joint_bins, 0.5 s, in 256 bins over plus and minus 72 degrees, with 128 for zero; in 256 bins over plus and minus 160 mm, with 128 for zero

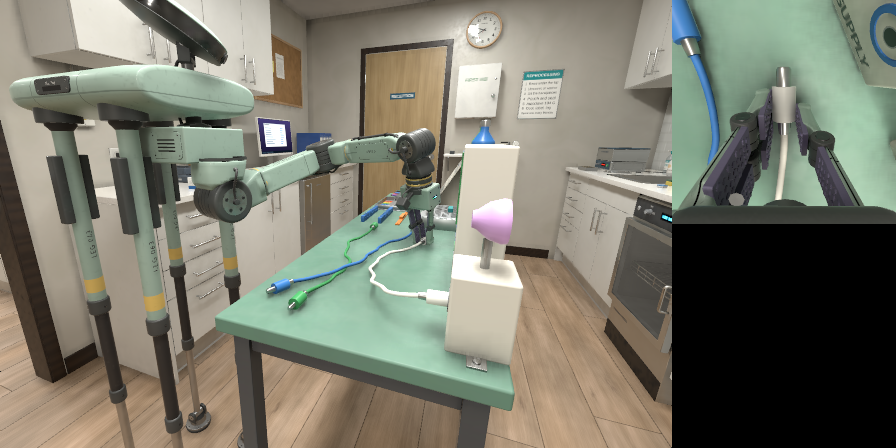R joints -73 105 81 104 -91 -96 -96, 709 207 904, 12 23 -97, 89 -45 0, 20. Torso joints 589. Base. Camera 796 -627 1154, -37 89 -26, 93 38 0

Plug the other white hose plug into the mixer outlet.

129 130 123 128 125 126 134 0 128 128 128 128
